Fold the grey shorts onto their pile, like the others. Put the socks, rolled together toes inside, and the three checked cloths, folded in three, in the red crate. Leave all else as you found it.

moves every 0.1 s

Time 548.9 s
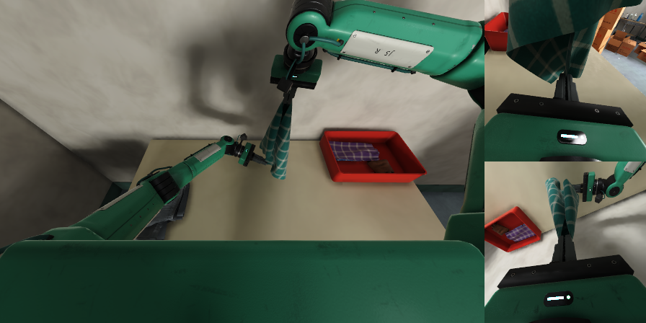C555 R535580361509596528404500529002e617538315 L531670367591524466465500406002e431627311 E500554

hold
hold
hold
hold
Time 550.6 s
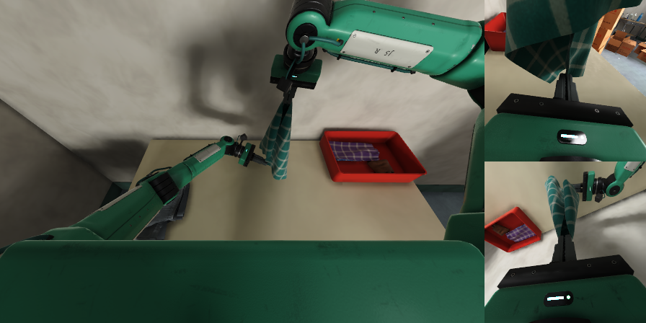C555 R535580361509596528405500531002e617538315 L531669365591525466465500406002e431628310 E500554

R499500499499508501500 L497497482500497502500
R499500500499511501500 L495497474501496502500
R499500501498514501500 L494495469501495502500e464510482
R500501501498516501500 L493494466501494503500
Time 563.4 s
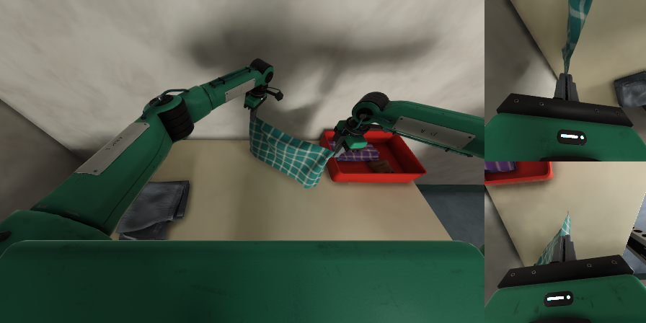C555 R592633348500600500507500400002e650562278 L513632406491599506441500419002e452575335 E500554

hold
hold
hold
hold
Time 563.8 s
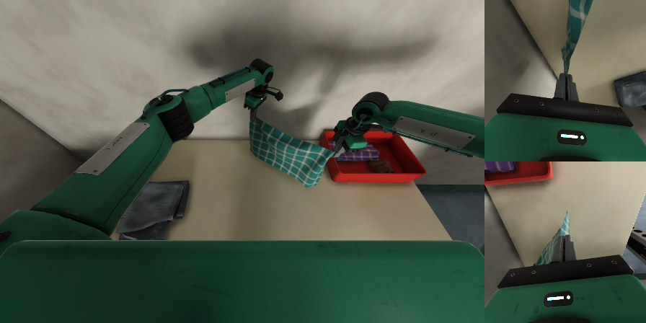C555 R592633348500600500507500400002e650562278 L513632406491599506441500419002e452575335 E500554

hold
hold
hold
hold
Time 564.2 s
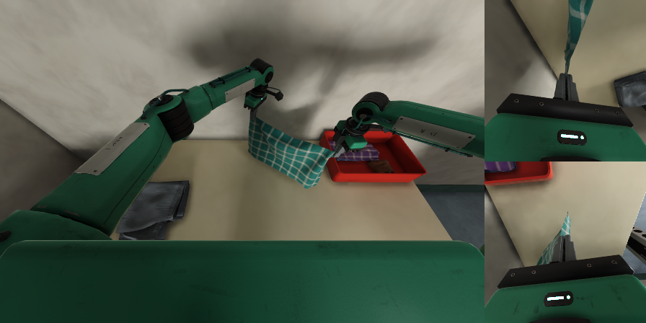C555 R592633348500600500507500400002e650562278 L513632406491599506441500419002e452575335 E500554

hold
hold
hold
hold
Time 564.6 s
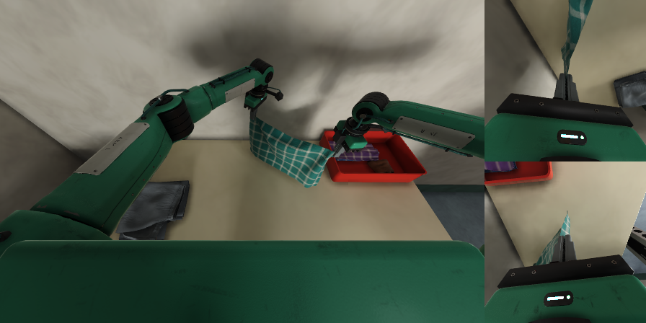C555 R592633348500600500507500400002e650562278 L513632406491599506441500419002e452575335 E500554

hold
hold
hold
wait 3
R498502498 L498501497
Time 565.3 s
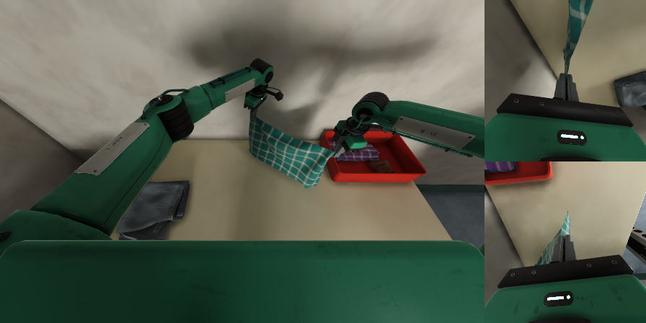C555 R592633348500600500507500400002e650562278 L513632406491599506441500419002e452575335 E500554

R497505497 L497505496
R496510494e498500504 L495511494
R494515492 L494515492e494507499
R492517489 L492518488
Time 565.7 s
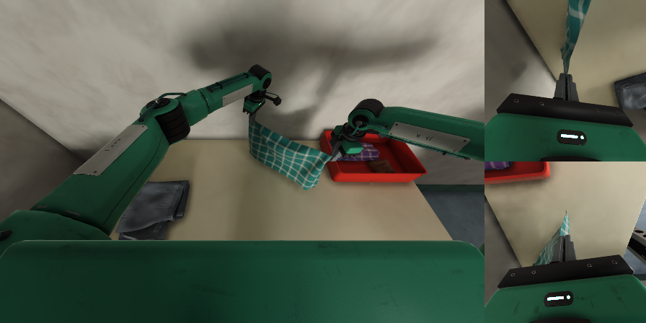C555 R590637347500600500507500400002e650562278 L512637404491599506441500419002e449577335 E500554

R490518486501500500500 L490517486500501499500
R488516483 L488517483500501498500
R487514481501500499500 L486514481501500498500
R486513480502500499500 L485513480501500498500
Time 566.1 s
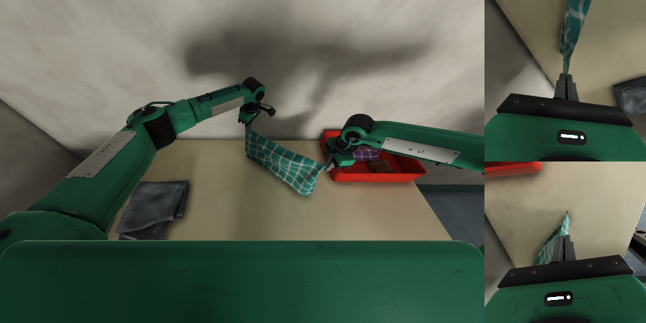C555 R585645339501600502507501400002e650564278 L506645397494600508441502419002e438583335 E500554

R485513480502500499500 L485513479501500498500
R486513480 L486514480500500498500
R486513480501500499500 L487513481500500498500
R486514481502500499500 L486514481501500498500
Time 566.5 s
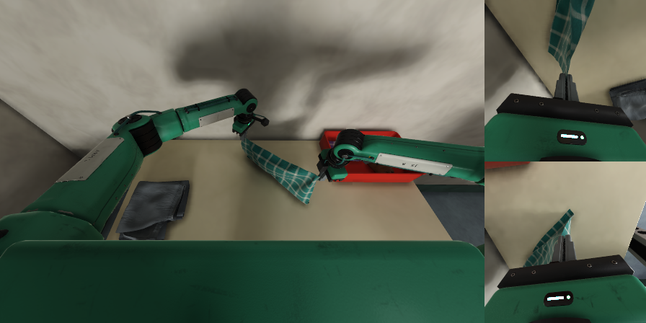C555 R579652332503600504507504400002e650567278 L501651389497600508441505420002e426588333 E500554

R487514481502500499500 L486514481501500498500
R486513481 L486514481501500498500
R486513481502500499500 L486513481501501498500
R487514481 L487514481e481507493
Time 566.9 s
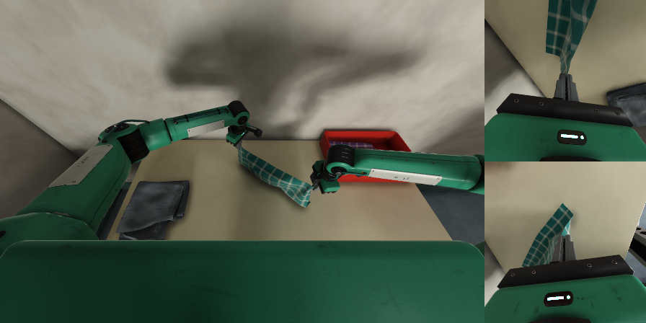C555 R574658324504600507507506400002e649571280 L495658381500599510440508420002e416593330 E500554

R487515481501500499500 L487515482501500498500e482507493
R487515482502500499500 L487515482501500498500
R487515482502500499500e492510510 L487516482501500498500
R487515482502500499500e491510511 L487515482501500498500
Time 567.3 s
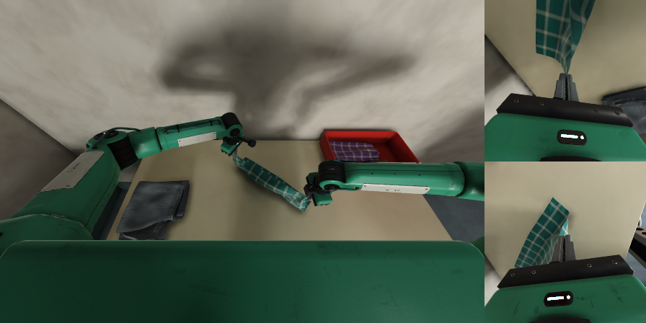C555 R569664317506599508507508401002e647576283 L490664375502599511441510420002e407596326 E500554

R487515483502500499500 L487516483502500498500
R488516483502500498500 L488517483502500498500
R488517483502500498500 L489517483501500497500
R488517483503500499500e490522504 L488517483501500497500
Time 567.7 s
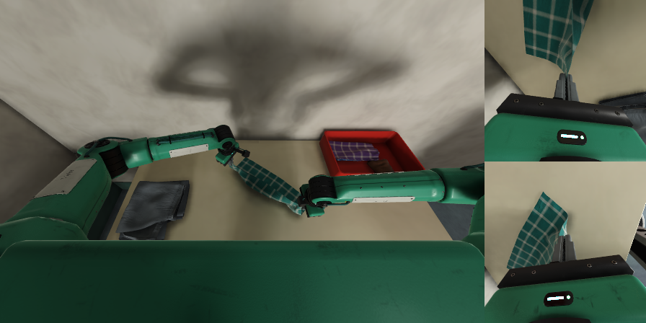C555 R564673310509599512508511401002e643582287 L485673367506599514441514420002e400601322 E500554

R488517483503501499500e492528498 L487517483502500498500
R488517483502501499500e492535491 L488517483502501498500
R489517483502500499500e493538485 L489518484502501498500
R489518484502500499500e493536484 L489518484502500498500
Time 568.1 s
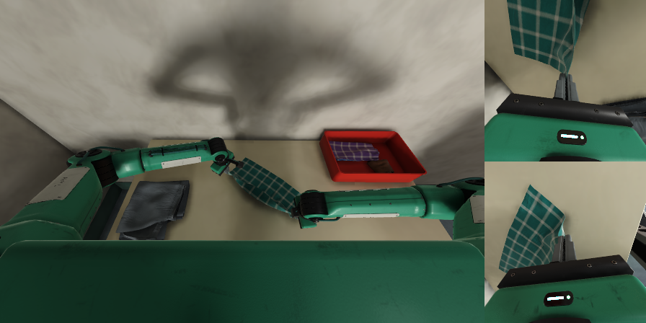C555 R559681303511598515508514401002e640596283 L480681361509598517441519421002e393604316 E500554

R489518484502500499500e491533486 L489518484502500498500
R489518485502499499500e490529488 L489518484502500497500
R489518485e489526489 L489518484502500497500
R489518484501499499500e490523490 L489518485502500497500
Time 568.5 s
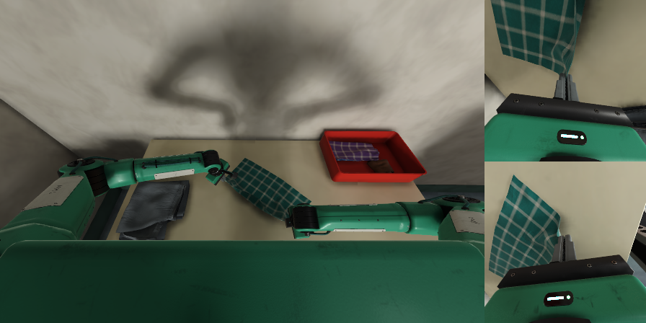C555 R554689297512598516509515402002e636609278 L475689354513597519442523422002e387608310 E500554

R489518485501498499500e489522491 L490519485502500497500
R490519485e490520492 L489519485503500498500
R490519486501499500500e490519491 L490519485503500498500
R491517487501499500500e491518489 L491517487503500497500
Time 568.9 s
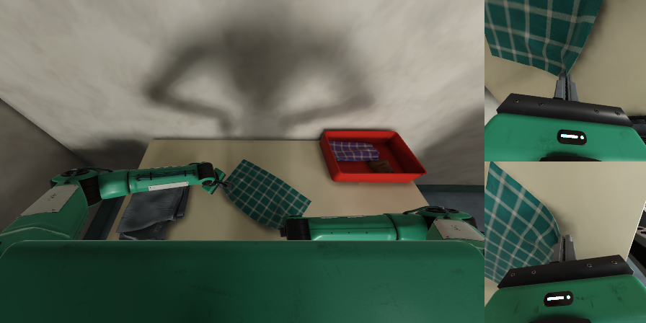C555 R550698291513598518511516402002e632618274 L471698349516596523443528423002e382612304 E500554

R493514489500498500500e492514491 L493515490503500497500
R495510492 L495511492
R497506496 L497506495501500499500
R499503498 L499502498501500500500
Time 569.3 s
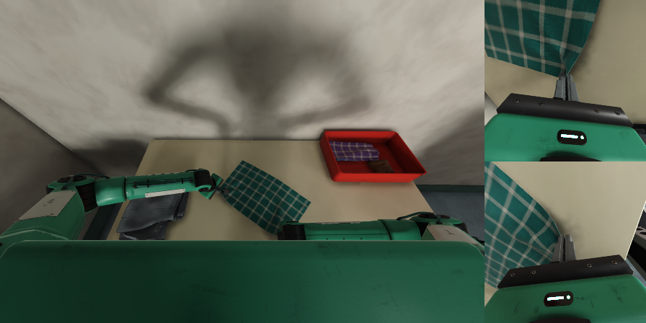C555 R548702289512598518513516402002e630622271 L469702346519595525444531423002e380614300 E500554

L500500499
hold
hold
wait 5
R501500497500499500500 L500500500
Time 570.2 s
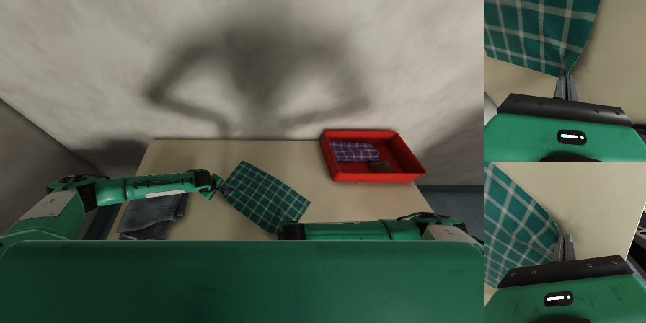C555 R548702289512598518513516402002e630623271 L469702346518595525444531424002e380614300 E500554

R503500495499498500500
R504500495498498501500
R504501495498498501500 L499499499
R504501495498498501500
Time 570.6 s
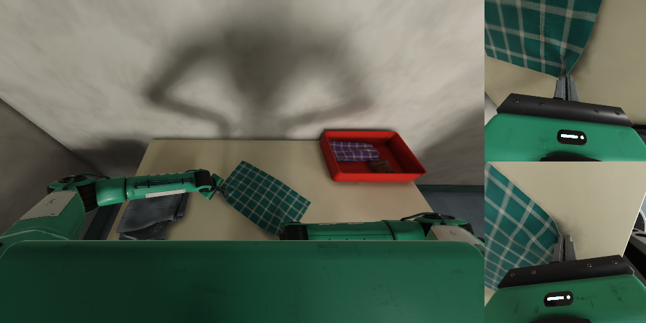C555 R550702287511598515515514402002e631621270 L469702346518595525444531424002e380614300 E500554

R504501495498498501510 L499500498500500500510
R503500495 L498501496
R502500494500499500515 L497501495500500500512
R501500493 L496501494
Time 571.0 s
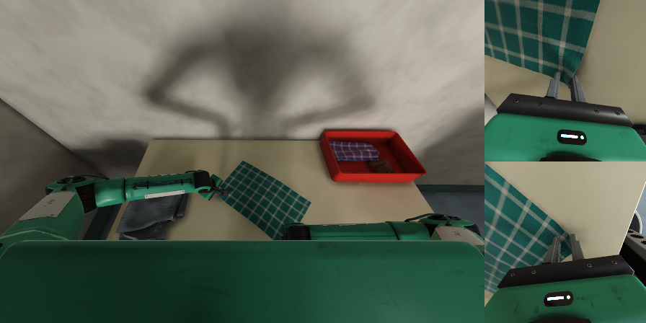C555 R551703285510599514517512402023e633620269 L468703345518595525444531423024e379614300 E500554

R501500493500500500512 L496501494500500500511
R501500493 L496501494
R501500493500500500511 L496501495500500500512
R501500493e500498502 L496502494
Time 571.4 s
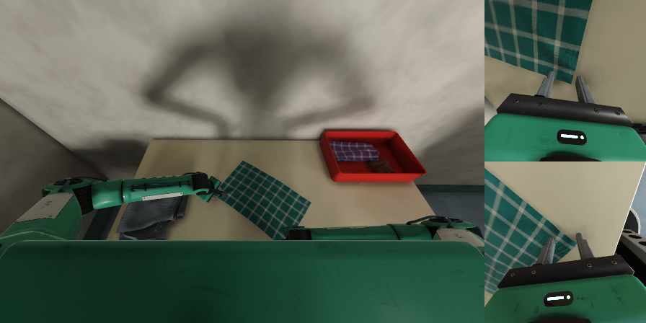C555 R552703283510599514517512402046e633620267 L467703343518595525444531423047e377614298 E500554

R501500493e500497504 L497502494
Re500498503
R500500498
L500499499
hold
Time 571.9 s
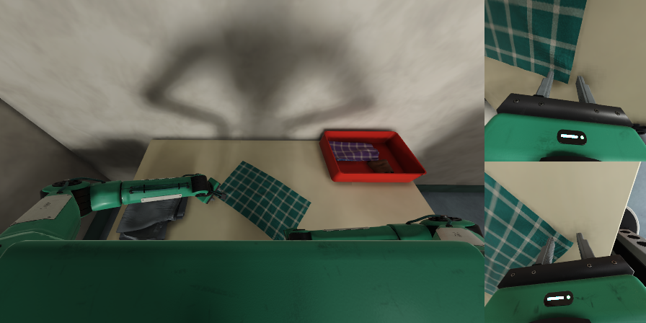C555 R552704281510599514517512402046e634620268 L466704342518595525444531423047e377615297 E500554

R500498499 L500498499
R500494500499499500500 L500494499500499500500
R501490502498497501500 L500488498498498501497
R502483506497495502500 L502481496496497502500
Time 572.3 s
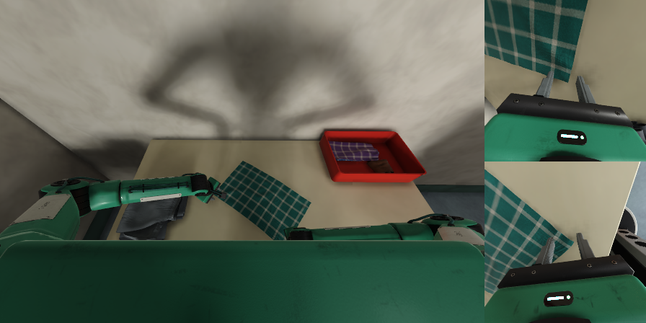C555 R552702281509599513519511402046e635618269 L466702342517595524445530422044e376614298 E500554

R503478509496493502500 L505476494494494502500
R507479515496491502500 L511475490493489502500
R511483519496490502500 L516478487493486501500
R515486521496490502500e513473509 L523482482494484501500
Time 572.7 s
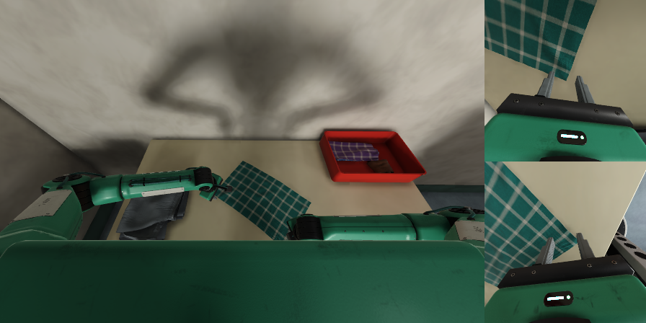C555 R555693288505600507531506405046e640610271 L470692338512598517456521413044e379613301 E500554

R517488522496489502500 L527484479494483501500
R519491524496489501500 L530487476494483501500
R519493524497490501500 L532490476494484501500e528514509
R517496522497491501500 L531495476494484501500
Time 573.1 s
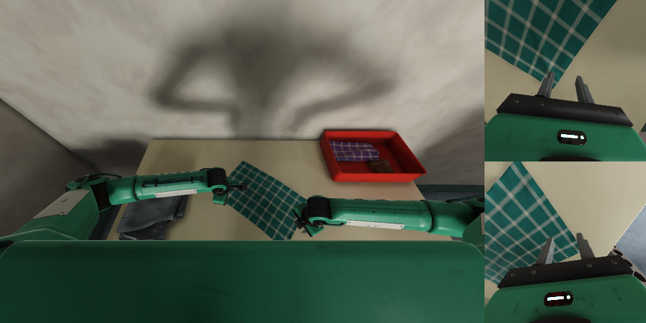C555 R563689298501600502545501411046e644599273 L483686328507599511479512403044e389619304 E500554

R515499521498491501500 L530498477495483501500
R514500520499492501500 L531499476497483501500
R515500520500493500500 L532499476498483501500
R515500520501493500500 L533499476498483501500
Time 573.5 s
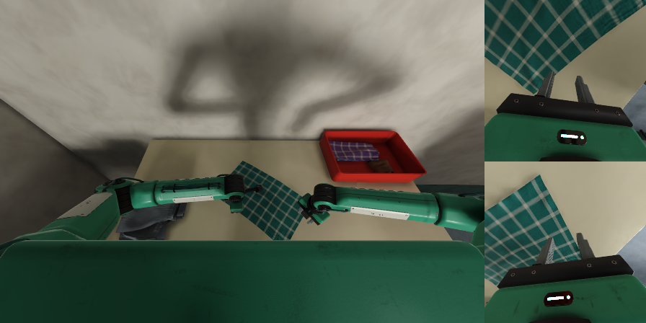C555 R570689307500600500556500417046e646594273 L496686318503600507505507400044e402627303 E500554

R514501519500493500500 L534499475497483500500
R513501519500493500500 L534499475497483500500
R512502518500493499500 L534500475498482501500
R511502517501493499500 L534499475498482501500
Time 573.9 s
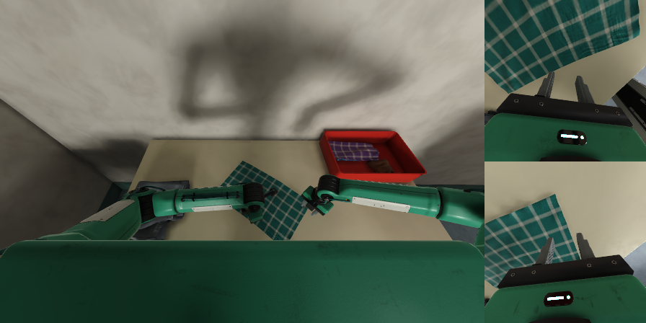C555 R576690315500600500564500424046e647592274 L511686308501600503531503405044e418636300 E500554

R510502516501493500500e499495506 L534499475498483500500
R509502514500494500500 L533500476498484500500
R508503512500494499500 L533501476498484500500e536511487
R507505510500495499500 L532504476499485500500
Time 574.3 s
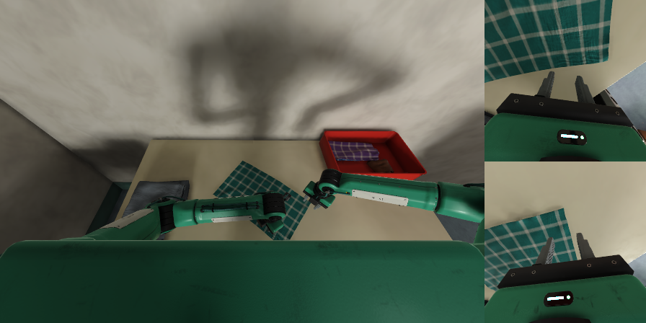C555 R580691322500600500572500430046e646590276 L526687297500600500554500416044e433643293 E500554

R506507510499496499500 L532509477499487499500
R506509509499497498500 L531514477499487499500
R505510508499497498500 L530518478499487499500
R504510506499497499500 L528519480500488499500
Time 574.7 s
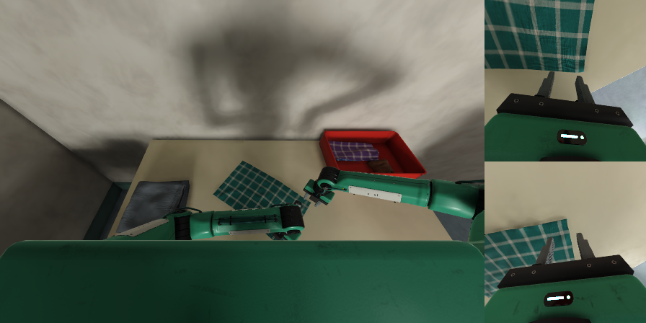C555 R583695326502600498575497434046e644592278 L539693287501600499570498428044e446647284 E500554

R502509505500497499500 L523517482500490499500
R501506503500498499500 L516512487500493499500
R500503501 L509507492500496499500
L504502497
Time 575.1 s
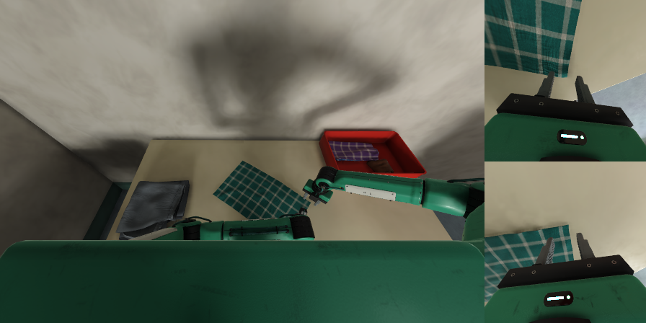C555 R584699328503600498577496436046e643594280 L547699282502600499577498436044e453649278 E500554

hold
L499499499
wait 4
L498500500
hold
